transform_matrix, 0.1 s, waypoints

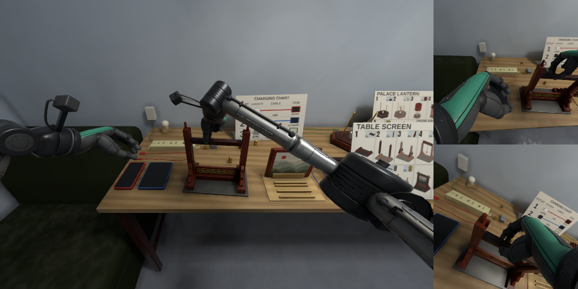R 605 38 1023, 3 16 -99, 100 -9 2, 15, tips 14 31 124, 23 61 126, 6 61 125, -10 43 56, -22 42 51. L 490 244 1051, 16 -61 -77, -97 -25 0, 20, tips 15 -29 124, 24 -65 126, 6 -64 125, -10 -40 66, -22 -39 59. Base. Head 0 30. Camera 136 0 1336, 81 0 -59, 0 -100 0
right matrix: 0.088 0.996 0.033 0.605 0.983 -0.092 0.158 0.038 0.160 0.019 -0.987 1.023; gripper: 0.015; thumb: 0.014 0.031 0.124; index: 0.023 0.061 0.126; middle: 0.006 0.061 0.125; ring: -0.010 0.043 0.056; little: -0.022 0.042 0.051
left matrix: 0.192 -0.968 0.161 0.490 -0.750 -0.250 -0.612 0.244 0.632 -0.004 -0.775 1.051; gripper: 0.020; thumb: 0.015 -0.029 0.124; index: 0.024 -0.065 0.126; middle: 0.006 -0.064 0.125; ring: -0.010 -0.040 0.066; little: -0.022 -0.039 0.059
base: 0.000 0.000 0.000
head: -0.001 0.524

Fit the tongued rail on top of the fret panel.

right matrix: 0.079 0.996 0.033 0.605 0.980 -0.083 0.182 0.038 0.184 0.018 -0.983 0.976; gripper: 0.000; thumb: 0.016 0.051 0.117; index: 0.022 0.049 0.122; middle: 0.005 0.051 0.121; ring: -0.011 0.043 0.056; little: -0.021 0.041 0.051
left matrix: 0.184 -0.969 0.161 0.489 -0.751 -0.245 -0.613 0.243 0.633 -0.008 -0.774 1.051; gripper: 0.021; index: 0.024 -0.064 0.126; little: -0.021 -0.039 0.059
head: -0.006 0.524
